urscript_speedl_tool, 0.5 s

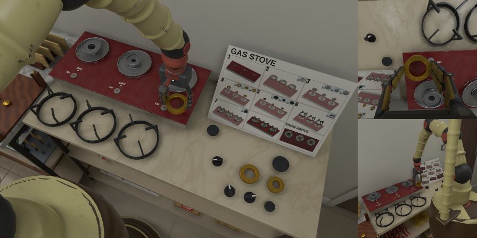R -18 795 534, 0 100 0, -92 0 39, 78. Base. Camera 1790, -1 87 50, 100 1 0

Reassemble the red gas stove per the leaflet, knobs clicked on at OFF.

speedl(in_tool([-0.072, 0.231, -0.014, 0.00, 0.00, 0.00]), a=5)
rq_move(124)
set_base([0.000, 0.000, 0.000])
